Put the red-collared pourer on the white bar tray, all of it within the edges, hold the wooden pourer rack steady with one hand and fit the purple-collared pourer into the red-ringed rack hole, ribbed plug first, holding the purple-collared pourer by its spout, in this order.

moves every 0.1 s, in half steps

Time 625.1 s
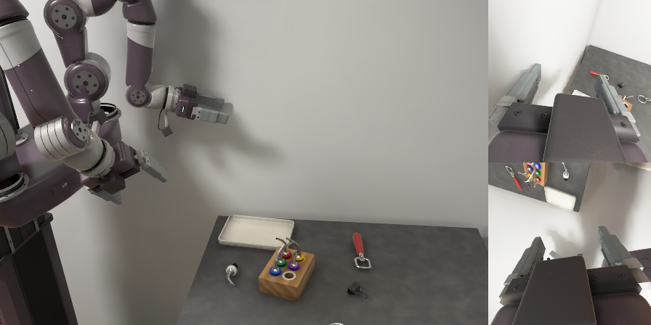C527 R440623467534575557410543498094e392520451 L480625569593533514513506401094e428538561

R498498500 L498498500500500500487
L501502494500500502500
L506510485499498506475
L512518475498498512500
L513524467496498516487
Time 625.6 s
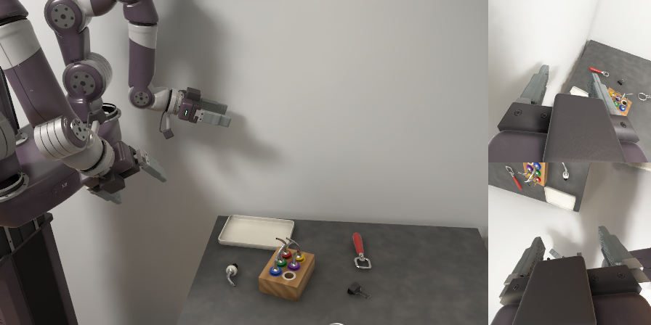C527 R440623467534575557410543498094e391520451 L481628566592537515513505401069e429537557

L519534452494492525500
L528548433492486541487
L531554420487482549500
L529558411485476552487
L527558407483470550500
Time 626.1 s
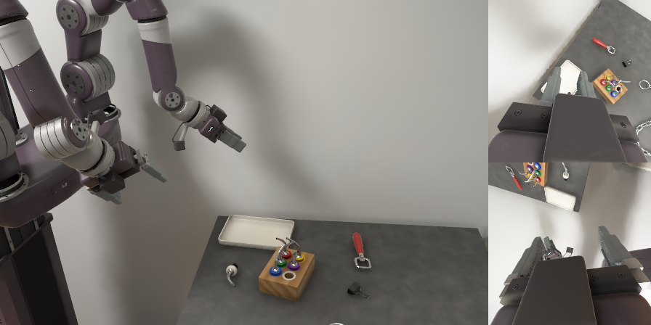C527 R440623467534575557410543498094e391520451 L490643544565572523529503405030e433534540

L526558403479466546488
L524560402479466537500
L523562404478464527496
L525564409477464517500
L525566411477466507500
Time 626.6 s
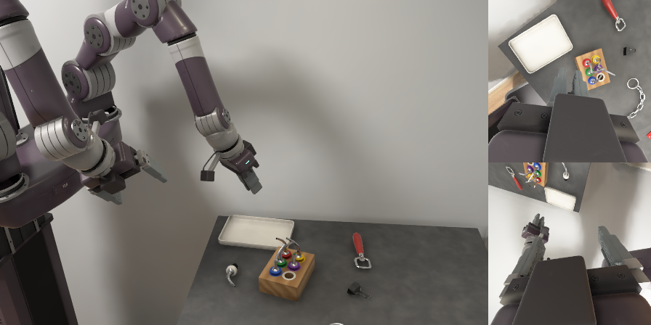C527 R440623466534575557409542498094e391520451 L498660516536591522559496419014e448544523

L527570419480470499500
L531574434482474496500
L530566456485480494500
L523552483489488494500
L514530500
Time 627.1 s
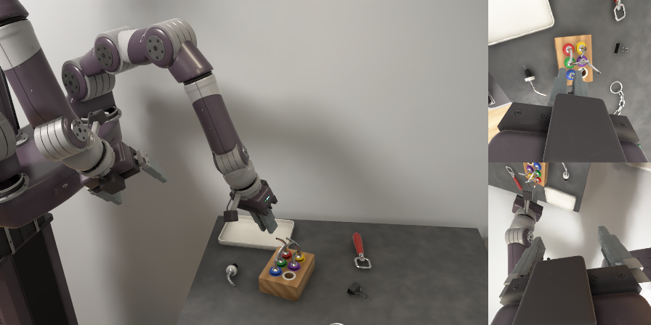C527 R440623466534575557409542498094e391520451 L505678501535592516572484433014e455563513

L505510509498498498500
hold
hold
hold
hold
hold
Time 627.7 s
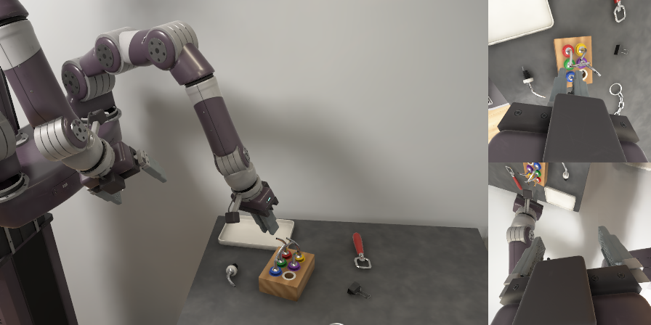C527 R440623466534575558409542498094e391520451 L506678502535592516573484433014e456565514

L497498506
hold
hold
hold
L500498502
L500500502
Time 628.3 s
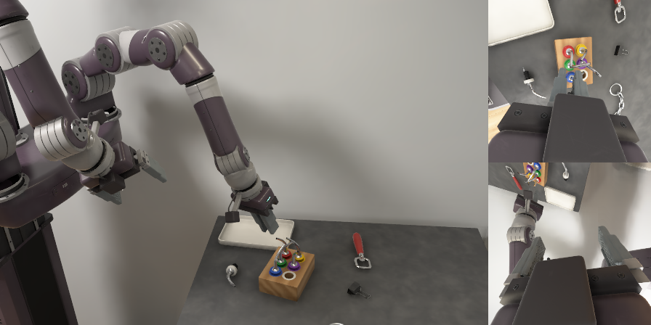C527 R440623466534575558409542498094e391520451 L506678503535592516573484433014e456565514

L500510502502504500500
L502522500502508500500
L506526501502506500500
L507526505502504500500
L507522505
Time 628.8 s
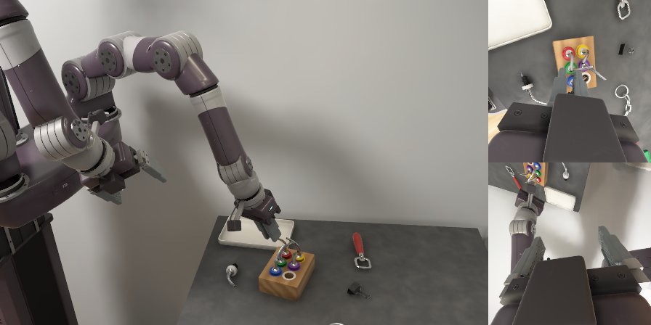C527 R440623466534575557409542498094e391520451 L507685503535592516570486430014e457570513

L507520505
L505520505
L505516505
L503510505
hold
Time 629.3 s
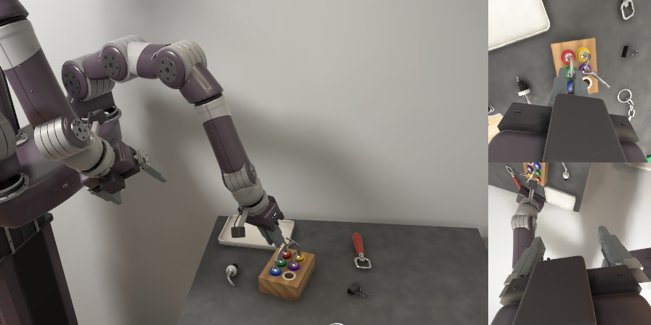C527 R440623466534575557409542498094e391520451 L509689504535592516570485430014e459575514

hold
hold
hold
L498498500500500500486
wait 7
L498498502
hold
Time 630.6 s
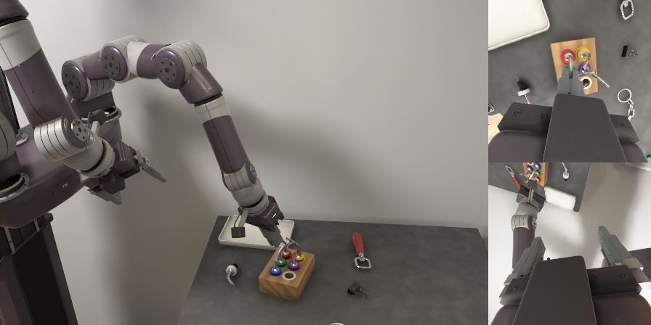C527 R440623466534575558409542498094e391520451 L509689504535592516570485430003e459575513

hold
L498486500
L498472500
L498464502
L495464503
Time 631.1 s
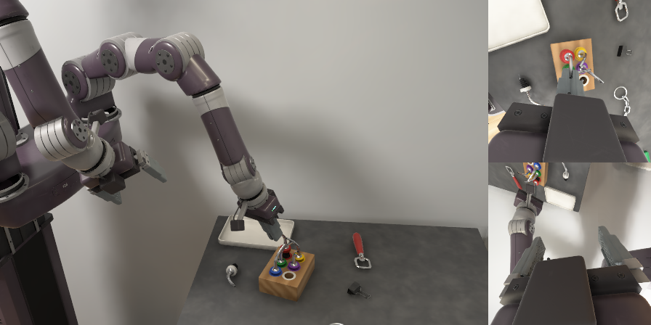C527 R440623466534575558409542498094e391520451 L509683503536592516570485430004e458571514

L498462502
L498466502
L498480502
L500492502
hold
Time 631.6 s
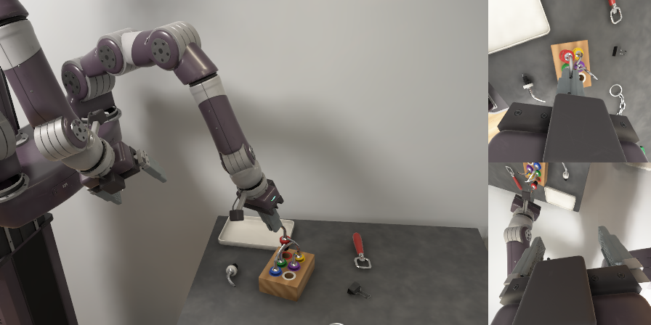C527 R440623466534575558409542498094e391520451 L509678503535592516570485430004e457565515

hold
L493484509506516499500
L485470518514532498500
L477468531523548497500
L472474543531562498500
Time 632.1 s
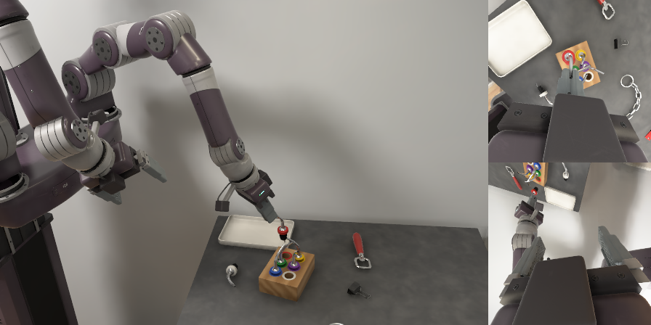C527 R440623466534574558409542498094e391520451 L505672508542589517546495411003e454560516

L471484548536568499500
L471494548538568499500
L475502547541566498500
L477508545543566498500
L478514545545564498500
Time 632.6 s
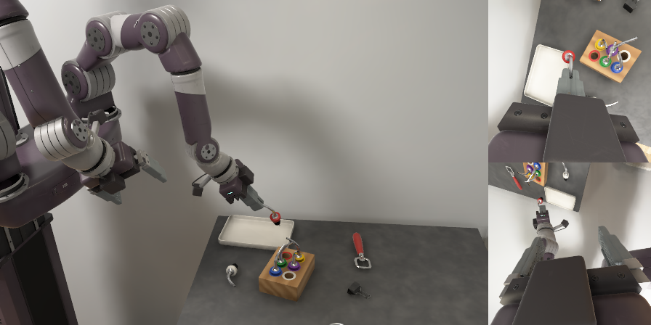C527 R440623466534575558409542498094e391520451 L498673521555582519484532407003e452557519

L480518544547562498500
L482520542549562499500
L484522542551560499500
L486524542553558499500
L486526542555556500500
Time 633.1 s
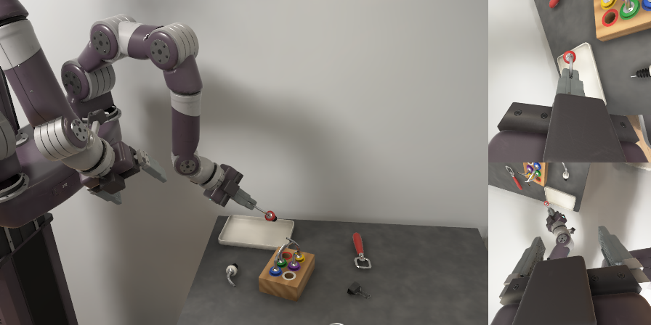C527 R440623466534575557409542498094e391520451 L494680533567572520441567455004e455567520

L486528542557554500500
L486532540559552500500
L489538539557550500500
L491542535553544499500
L492540525542532500500
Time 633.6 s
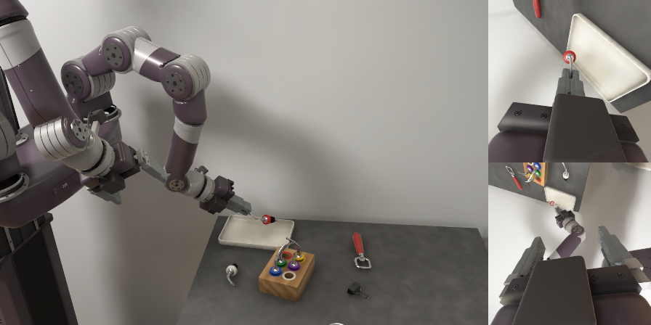C527 R440623467534575557410542498094e391520451 L491690543576561522435573523004e460585523

L494532513528522500500
L497516506512510500500
hold
L498498502500500500500
hold
L498502502
